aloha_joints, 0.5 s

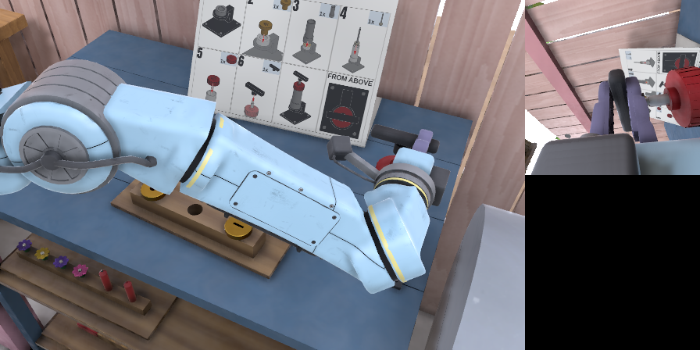R joints 28 69 -9 53 84 87 -58, 806 -247 1066, 82 57 -1, -1 -1 -100, 14. Torso joints 584. Camera 385 -581 1483, 34 63 -69, 87 -48 -1
[0.483, 1.203, -0.155, 0.930, 1.467, 1.519, -1.019, 0.19, 0.584]

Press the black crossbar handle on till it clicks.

[0.485, 1.225, -0.149, 0.922, 1.469, 1.518, -1.032, 0.00, 0.584]
